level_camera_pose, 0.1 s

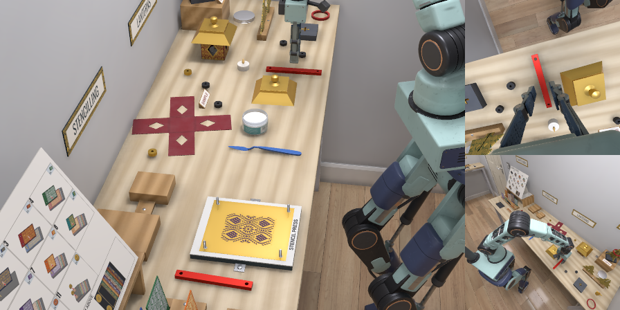R 158 1087 1830, 0 100 0, -16 0 -99, 36. Base. Camera 1157, -2 63 78, 100 3 0
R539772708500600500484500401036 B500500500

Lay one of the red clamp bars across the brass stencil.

R539778708500600500483500401031
